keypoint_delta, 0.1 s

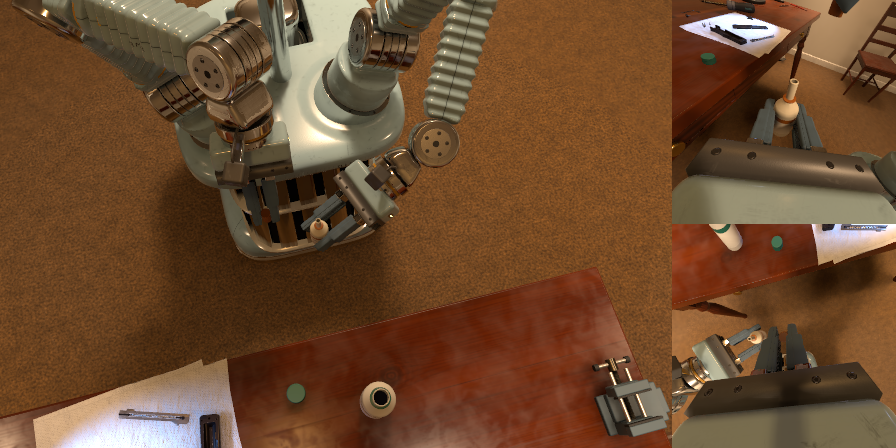R -96 741 284, 9 88 -46, -98 0 -19, 13. L -29 856 290, -78 35 -52, -56 1 83, 28. Camera 1663, 0 94 34, 100 0 0

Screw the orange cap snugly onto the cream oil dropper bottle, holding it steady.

R518503505495500499505500501 L500500501504500493498499503
